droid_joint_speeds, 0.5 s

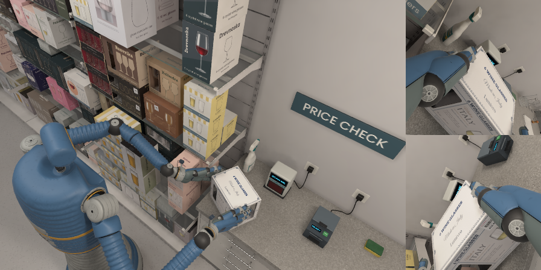R joints 145 134 56 118 -99 -49 83, 538 -676 251, 74 65 -19, 55 -74 -39, 46, tips 92 165 118, 47 229 154, 8 245 162, -31 231 156. L joints 93 -23 74 70 25 35 8, 583 -593 251, -3 -98 -19, -92 -5 38, 45, tips 92 -165 118, 47 -229 154, 8 -244 162, -31 -231 155. Torso joints 351. Camera -297 -1078 1735, 57 40 -72, 62 -78 6

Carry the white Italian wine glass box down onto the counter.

[-0.05, -0.02, -0.09, -0.08, 0.04, 0.10, -0.08, 0.80, 0.000, 0.000, 0.000, 0.000, 0.002, -0.001, 0.000, 0.000, 0.000, 0.000, 0.003, -0.003, -0.28, 0.03, 0.18, -0.08, 0.03, 0.03, -0.39, 0.80, 0.000, 0.000, 0.000, 0.000, 0.000, 0.000, 0.000, 0.000, 0.000, 0.000, 0.000, 0.000, -0.001]
